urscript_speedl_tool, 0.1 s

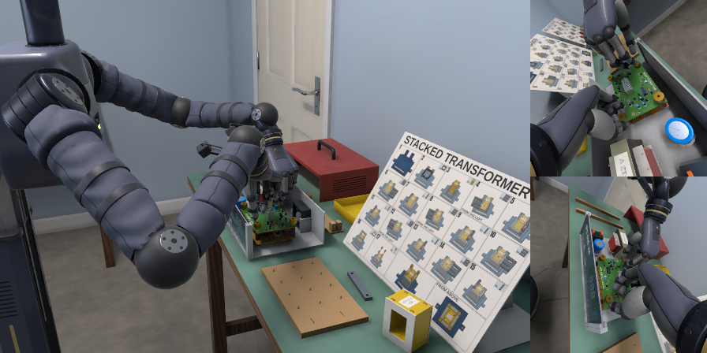R -25 478 999, 0 100 0, 30 0 96, 20, tips 15 29 124, 24 64 125, 6 64 125, -10 40 66, -21 39 59. L 20 509 1132, 0 100 0, -39 0 92, 4, tips 19 -36 124, 26 -60 126, 6 -50 123, -10 -41 58, -21 -41 52. Base. Camera 1397, -1 37 93, 100 2 0

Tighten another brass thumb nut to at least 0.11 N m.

speedl(in_tool([0.000, 0.000, 0.000, 0.00, 0.00, 0.00]), a=5) # right
rq_move(202) # right
set_thumb([0.000, 0.000, 0.000]) # right
set_index([0.000, 0.000, 0.000]) # right
set_middle([0.000, 0.000, 0.000]) # right
set_ring([0.000, 0.000, 0.000]) # right
set_little([0.000, 0.000, 0.000]) # right
speedl(in_tool([0.000, 0.000, 0.000, 0.00, 0.00, 0.16]), a=5) # left
rq_move(255) # left
set_thumb([0.000, 0.000, 0.000]) # left
set_index([0.000, 0.000, 0.000]) # left
set_middle([-0.004, -0.016, -0.001]) # left
set_ring([0.000, -0.003, -0.012]) # left
set_little([0.000, 0.000, 0.000]) # left
set_base([0.000, 0.000, 0.00])
